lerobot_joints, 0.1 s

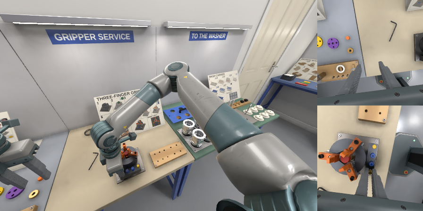R joints 102 10 -109 122 -89 69 20, 414 28 60, 0 0 -100, -100 -1 0, 10. L joints 104 61 -95 130 -81 91 -111, 460 296 161, 0 0 -100, 0 -100 0, 54. Torso joints 664. Base. Camera 136 -34 587, 75 -34 -57, -41 -91 0
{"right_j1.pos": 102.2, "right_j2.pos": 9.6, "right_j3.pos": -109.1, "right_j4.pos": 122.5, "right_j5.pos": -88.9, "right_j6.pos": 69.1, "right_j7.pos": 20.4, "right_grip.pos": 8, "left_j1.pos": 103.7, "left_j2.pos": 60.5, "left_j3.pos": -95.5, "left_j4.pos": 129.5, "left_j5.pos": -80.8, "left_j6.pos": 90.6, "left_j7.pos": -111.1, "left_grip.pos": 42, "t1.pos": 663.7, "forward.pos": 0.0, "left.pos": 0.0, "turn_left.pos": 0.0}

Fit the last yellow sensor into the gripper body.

{"right_j1.pos": 101.8, "right_j2.pos": 9.3, "right_j3.pos": -109.5, "right_j4.pos": 122.4, "right_j5.pos": -89.5, "right_j6.pos": 69.1, "right_j7.pos": 20.7, "right_grip.pos": 0, "left_j1.pos": 103.7, "left_j2.pos": 60.5, "left_j3.pos": -95.5, "left_j4.pos": 129.5, "left_j5.pos": -80.8, "left_j6.pos": 90.6, "left_j7.pos": -111.1, "left_grip.pos": 42, "t1.pos": 663.6, "forward.pos": 0.0, "left.pos": -0.1, "turn_left.pos": 0.0}
